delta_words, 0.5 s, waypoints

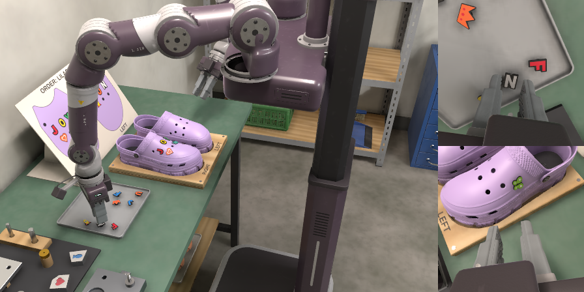R -75 762 1375, -47 70 -53, -79 -7 61, 24. L -334 860 888, 2 100 0, 52 -1 -85, 23. Base. Camera 903, -1 58 81, 100 1 0

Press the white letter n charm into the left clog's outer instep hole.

R right 1 L down 13 open 3 B500500500
